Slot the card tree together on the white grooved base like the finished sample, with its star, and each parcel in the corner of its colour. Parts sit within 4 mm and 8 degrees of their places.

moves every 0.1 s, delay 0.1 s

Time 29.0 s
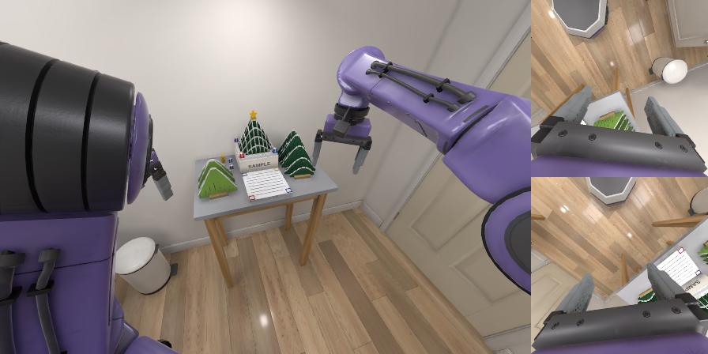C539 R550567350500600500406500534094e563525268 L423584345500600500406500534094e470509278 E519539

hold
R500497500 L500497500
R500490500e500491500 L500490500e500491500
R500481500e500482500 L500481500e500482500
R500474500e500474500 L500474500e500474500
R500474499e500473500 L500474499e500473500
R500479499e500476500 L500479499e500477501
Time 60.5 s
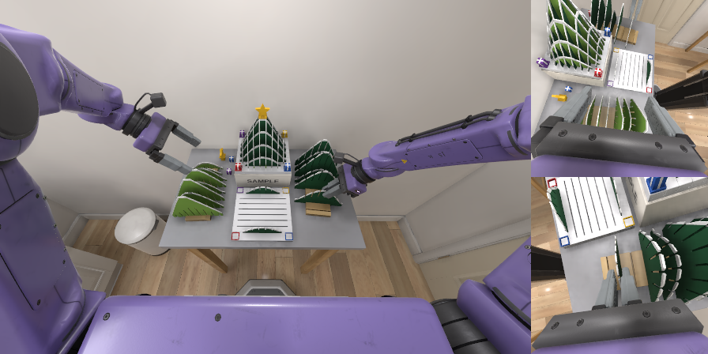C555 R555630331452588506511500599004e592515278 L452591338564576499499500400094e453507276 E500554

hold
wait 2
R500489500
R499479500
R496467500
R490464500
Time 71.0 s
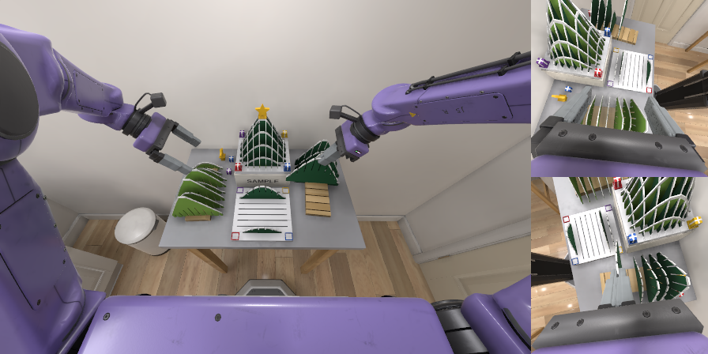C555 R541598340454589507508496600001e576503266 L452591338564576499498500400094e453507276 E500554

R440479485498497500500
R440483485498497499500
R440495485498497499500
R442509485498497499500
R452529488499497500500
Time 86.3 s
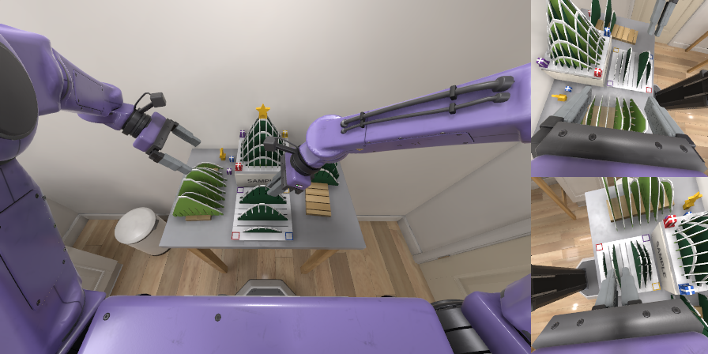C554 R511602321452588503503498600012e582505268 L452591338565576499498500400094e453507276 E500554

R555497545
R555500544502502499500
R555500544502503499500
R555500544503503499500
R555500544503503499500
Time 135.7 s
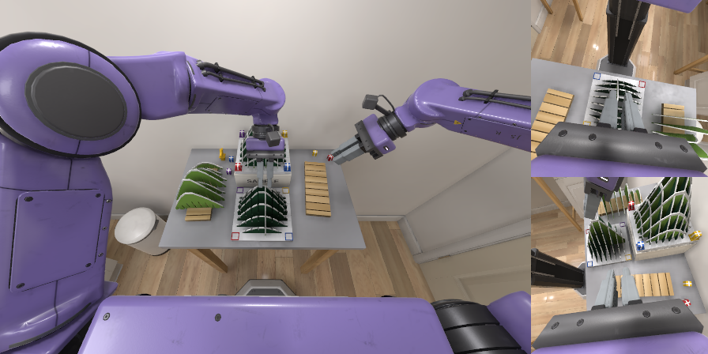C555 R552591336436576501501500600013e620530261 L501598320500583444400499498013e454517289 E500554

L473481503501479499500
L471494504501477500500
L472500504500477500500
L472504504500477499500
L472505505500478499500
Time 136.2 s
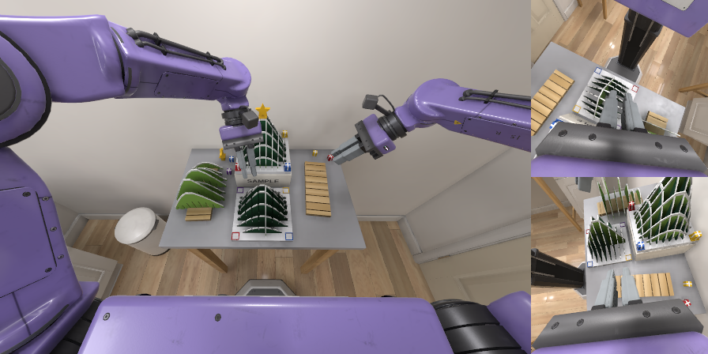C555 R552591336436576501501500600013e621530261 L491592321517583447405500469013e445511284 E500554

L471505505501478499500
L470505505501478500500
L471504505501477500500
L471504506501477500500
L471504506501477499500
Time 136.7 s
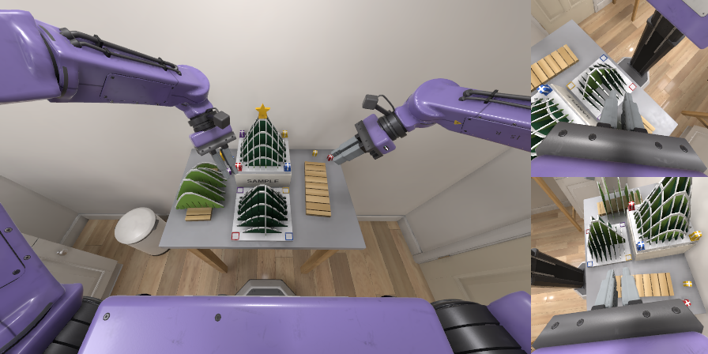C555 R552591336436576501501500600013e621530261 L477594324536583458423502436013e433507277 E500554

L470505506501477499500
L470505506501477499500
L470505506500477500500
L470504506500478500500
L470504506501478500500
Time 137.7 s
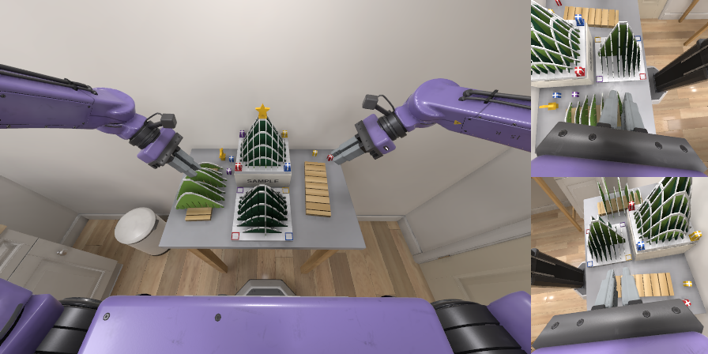C555 R552591336436576501501500600013e621530261 L452598330555583492479504402013e421504265 E500554

L475503505500482500500
L484502503500489500500
hold
hold
hold
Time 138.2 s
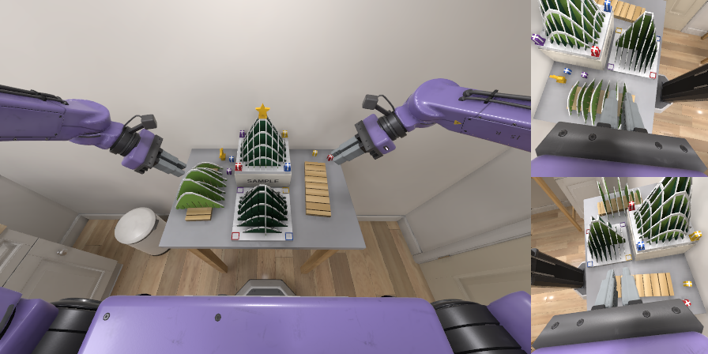C555 R552591336436576501501500600013e621530261 L443599332557582506503505400013e418503262 E500554

hold
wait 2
L501510500
L501519501e501504512
L501525501e499506516
L500523502e498506515
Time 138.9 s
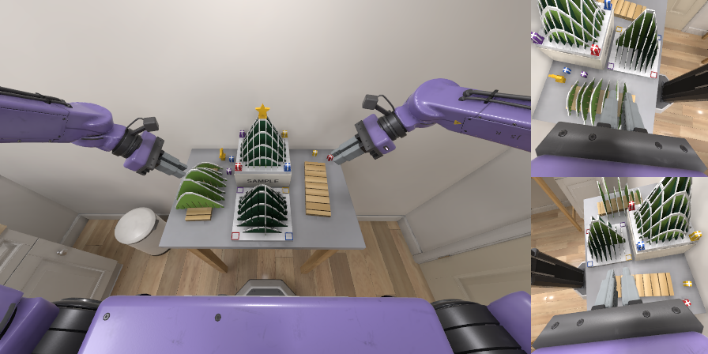C555 R552591336436577501501500600013e621530261 L443603332556582506503505400013e418505265 E500554

L500519501e496506512
L500515500e496505509
L500509500
hold
hold
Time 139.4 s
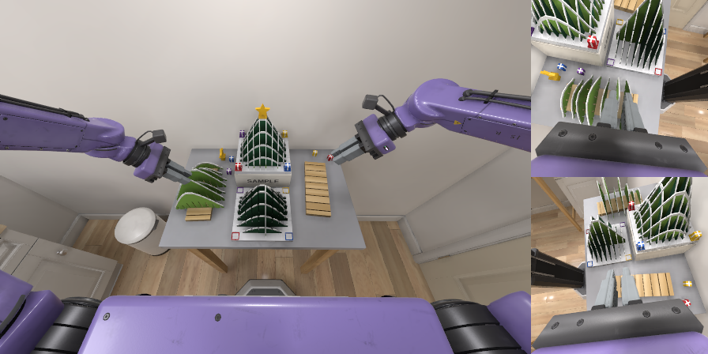C555 R552591336436577501501500600013e621530261 L443610332557582506503505400013e417507269 E500554

L500500500
L500500500500500501487
hold
hold
hold
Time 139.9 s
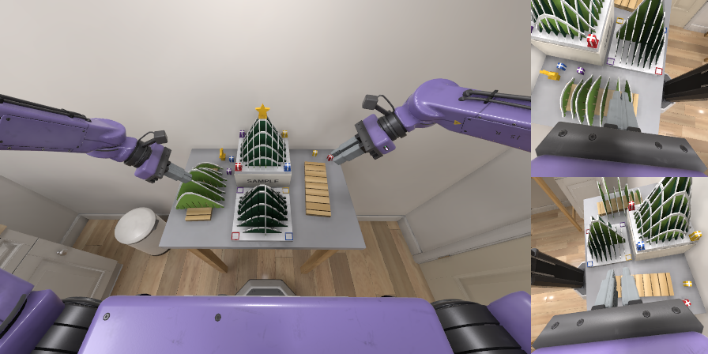C555 R552591336436576501501500600013e621530261 L443610332556583506503505400001e417507269 E500554

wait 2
L500489499
L501477498500501500500
L506464497500505500500
L513460495500510500500
L521463494500516500500
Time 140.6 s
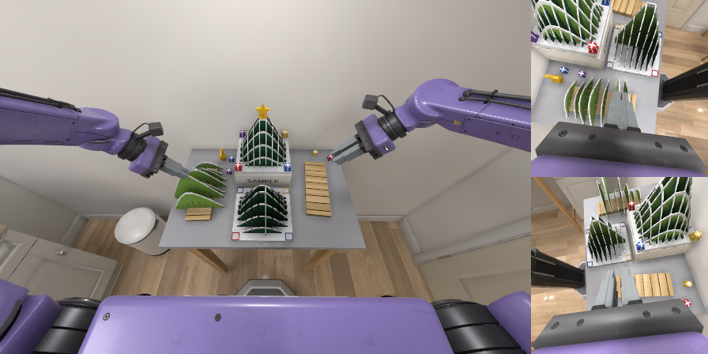C555 R552591336436577501501500600013e621530261 L444602331556583504500505400001e419504265 E500554

L526469493499520500500
L528473494499523500500
L528475494499523500500
L528475493499523500500
L529475492499523500500
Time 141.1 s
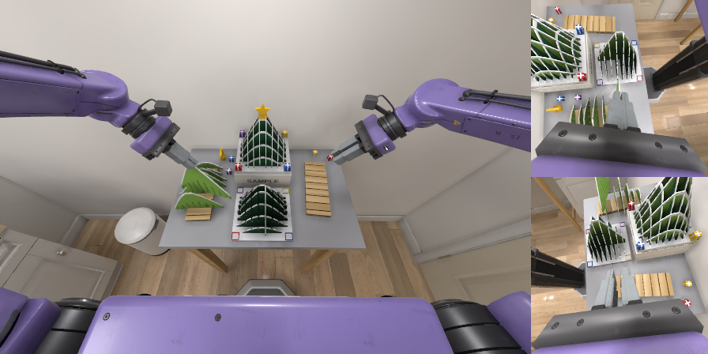C555 R552591336436577501501500600013e621530261 L457588328553583484466504406001e423502263 E500554

L529475493499524500500
L528475494500524500500
L528475494500523500500
L527475494500523501500
L527475494499523501500
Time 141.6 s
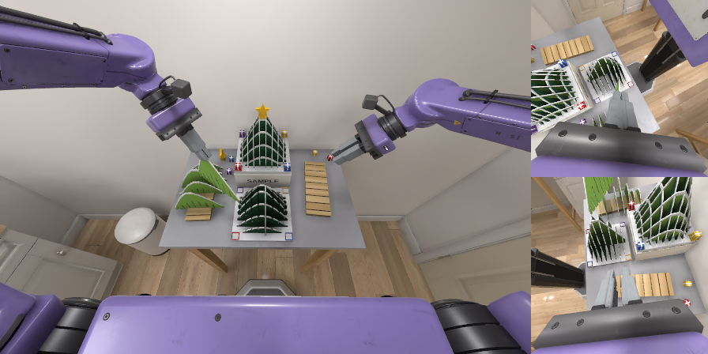C555 R552591336436577501501500600013e621530261 L468578326545583468438503422001e426503266 E500554

L527475494499523500500
L527476494499523500500
L527476494499523500500
L526475494499523500500
L526475495499523500500
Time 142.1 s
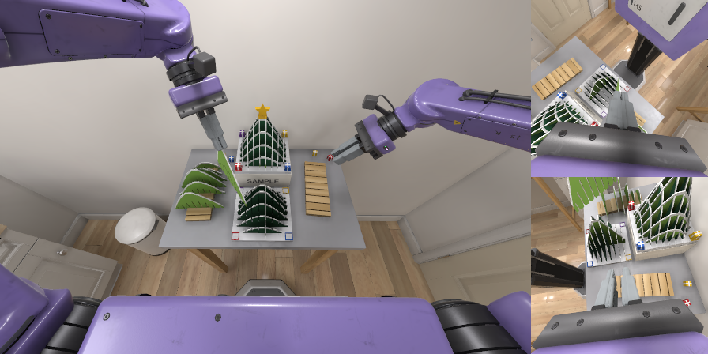C555 R552591336436577501501500600013e621530261 L481566323528583452412501452001e434504273 E500554

L526475495499523500500
L526476495499524501500
L526480495499523501500
L526486496500523500500
L523502496500520500500
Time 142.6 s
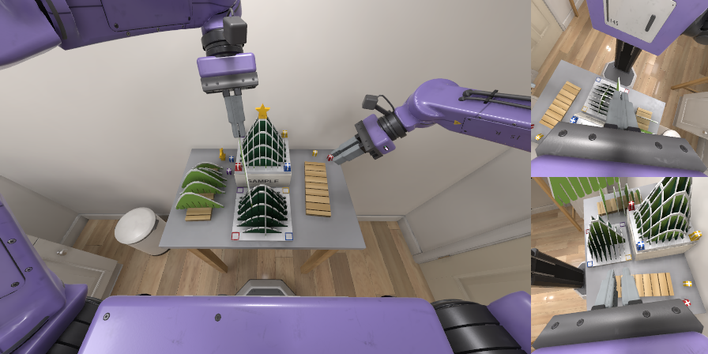C555 R552591336436577501501500600013e621530261 L492556321508583445401500485001e443508280 E500554

L519518497499517500500
L511528498499510500500
L505528499
L500518500
L499509500
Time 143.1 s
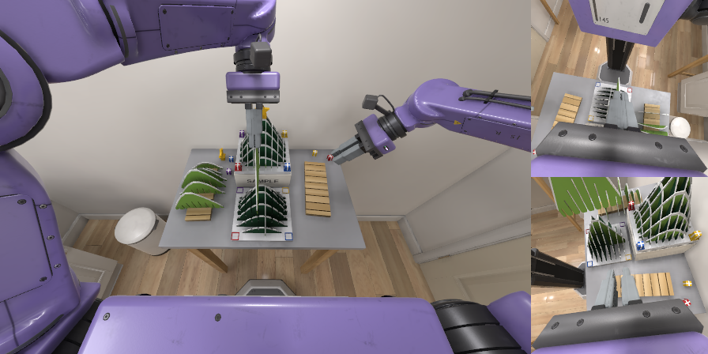C555 R552591336436576501501500600013e620530261 L497565320500582443400500501001e448511283 E500554

hold
hold
hold
hold
hold
L499505499500501500500
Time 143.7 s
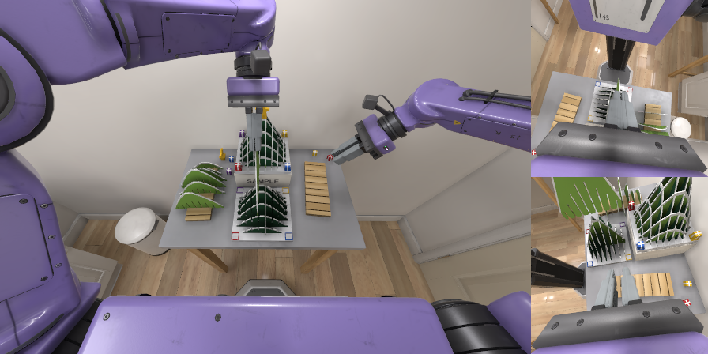C555 R552591336436576501501500600013e621530261 L497566320500583444400500501001e448511283 E500554

L500511499
L500519500500501501500
L500524501
L500531501
L500536500
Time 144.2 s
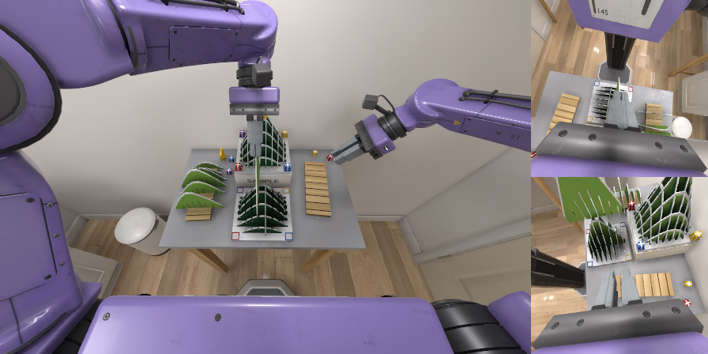C555 R552591336436576501501500600013e621530261 L497572320499582443400499502001e449512285 E500554

L500538500
L499536500
L499531500
L500526500
L500525500
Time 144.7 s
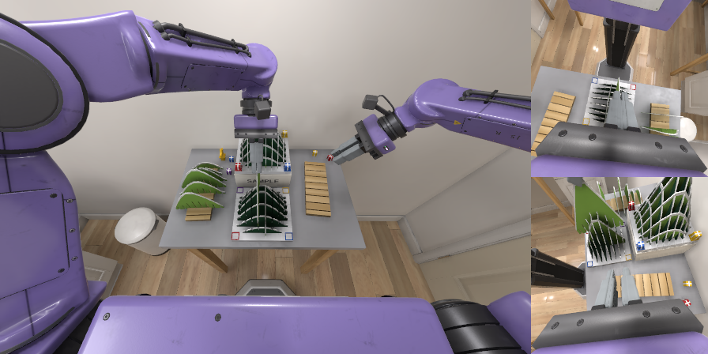C555 R552591336436576501501500600013e621530261 L497588320499582443400499502001e451515288 E500554

L500527500
L500529500
L500530500
L500530500
L499529500
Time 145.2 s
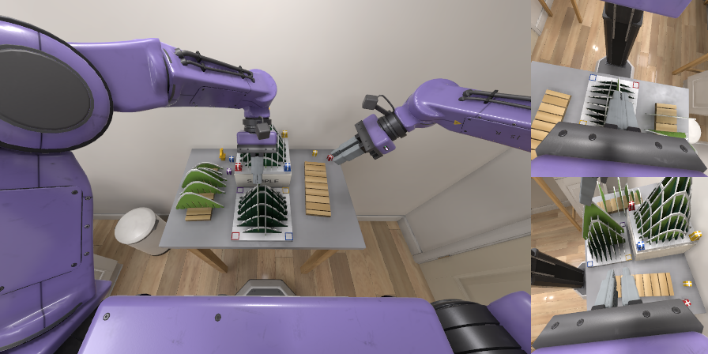C555 R552591336436577501501500600013e621530261 L497600320498582443400499502001e453518291 E500554

L499525500
L500519500
L500511500
hold
hold
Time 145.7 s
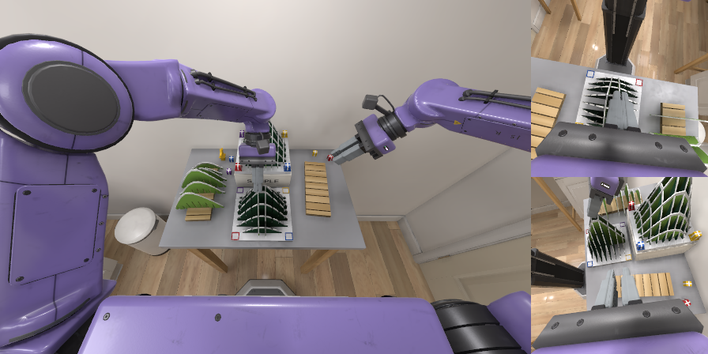C555 R552591336436577501501500600013e621530261 L497608320499582443400499502001e454521293 E500554

L500500500500500500512
L500499500
hold
hold
hold
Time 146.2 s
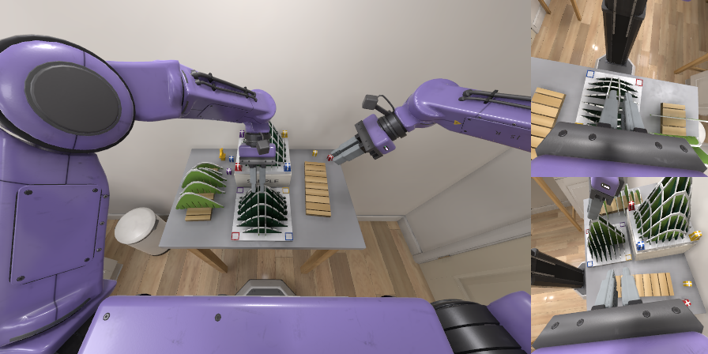C555 R552591336436576501501500600013e621530261 L497608320499582443400499502013e454521293 E500554

hold
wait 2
L499485500
L498471500500499500500
L493460500501494500500
L486461499501488499500
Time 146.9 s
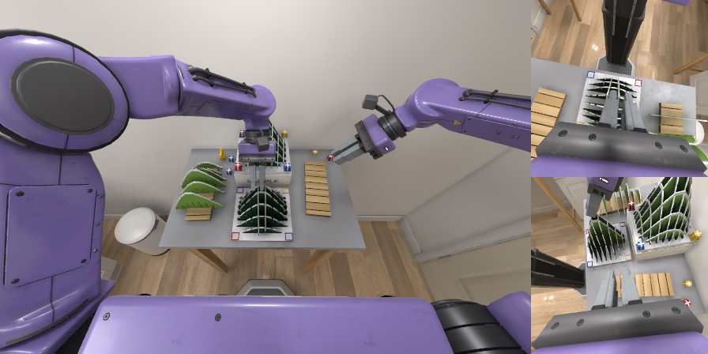C555 R552591336436576501501500600013e621530261 L497604320499582443400499501013e453519291 E500554

L479472499500482499500
L476486500500479499500
L474499501500477500500
L475505502500477500500
L475508501500477500500
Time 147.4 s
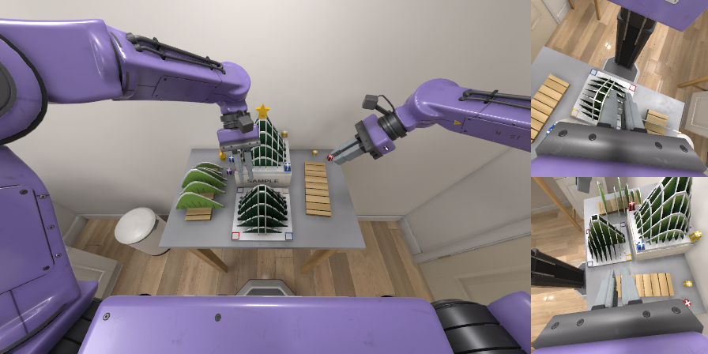C555 R552591336436576501501500600013e621530261 L488593320516583447404500473013e441511283 E500554

L475508501500478499500
L474509501501478499500
L474509502501477499500
L473509502501477500500
L474509502500477500500e486493485
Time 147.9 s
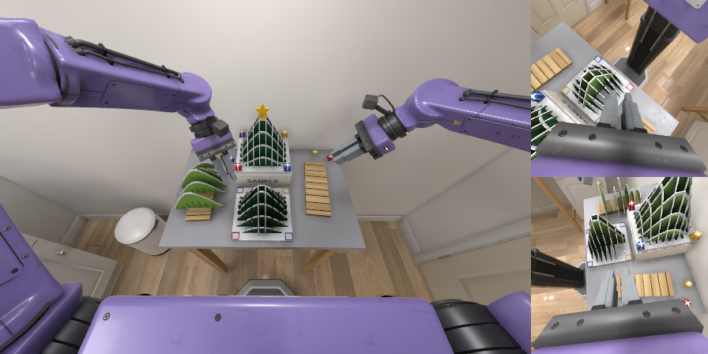C555 R552591336436576501501500600013e621530261 L477597321534583456419502441013e431508278 E500554

L474509502500478500500
L474509502500478500500
L473509503501478500500
L472509503501477500500
L472510502501477500500
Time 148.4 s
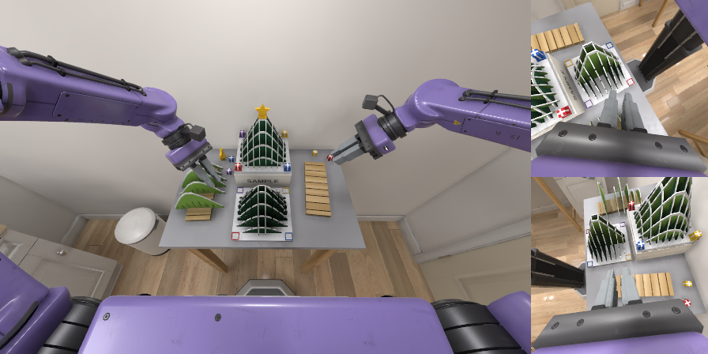C555 R552591336436576501501500600013e621530261 L465601322547583471444503417013e425505272 E500554

L473509502501477500500
L473509503501478500500
L473509503500478500500
L472509503500477500500
L472509503500477500500
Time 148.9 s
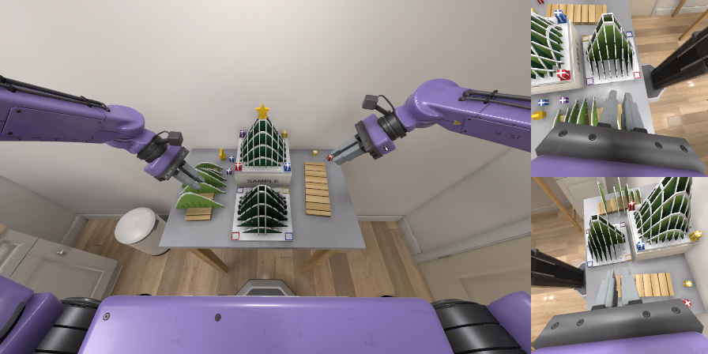C555 R552591336436576501501500600013e621530261 L453605323555583489475504403013e419504266 E500554

L474508503501479500500
L477507503501482500500
L485505502500488500500
hold
L499501500500499500500
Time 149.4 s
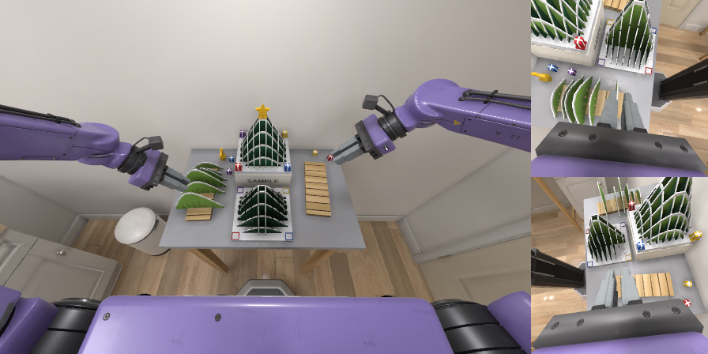C555 R552591336436576501501500600013e621530261 L443608325556583505503504400013e416504262 E500554

hold
hold
hold
hold
L500510500
L501519501
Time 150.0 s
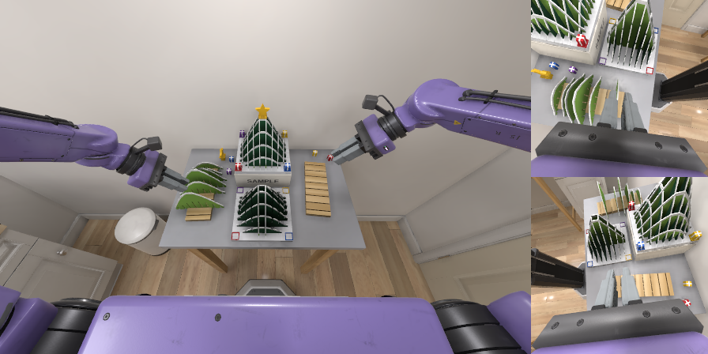C555 R552591336436577501501500600013e621530261 L443609325556583505503505400013e416504262 E500554

L501525501
L500523502
L499519501
L500515500
L500509500
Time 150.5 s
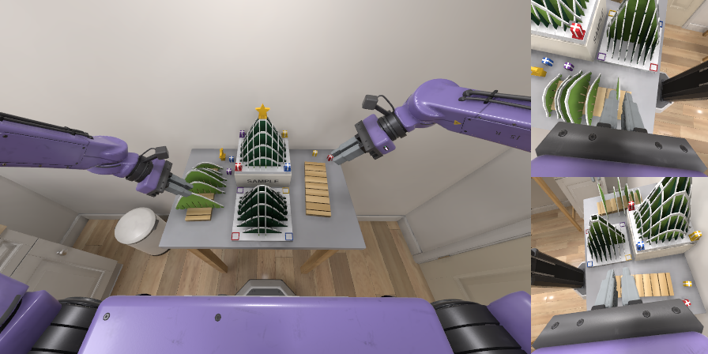C555 R552591336436577501501500600013e621530261 L443617325556583505503504400013e413508268 E500554

L500504500
hold
hold
L500500500500500500487
hold
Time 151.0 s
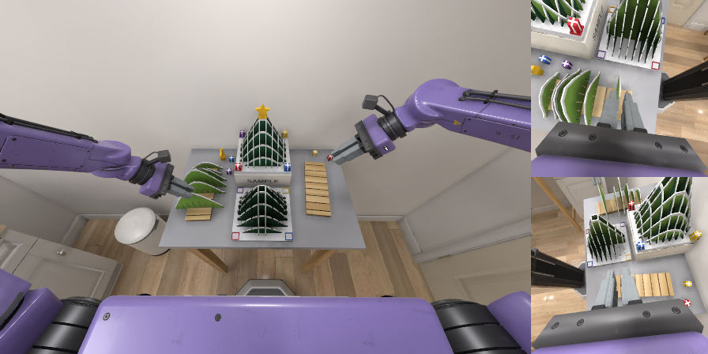C555 R552591336436576501501500600013e621530261 L443620325556583505503505400002e412509270 E500554

hold
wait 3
L501489499
L502477499500501500500
L510467498500507500500
L519465496500513500500
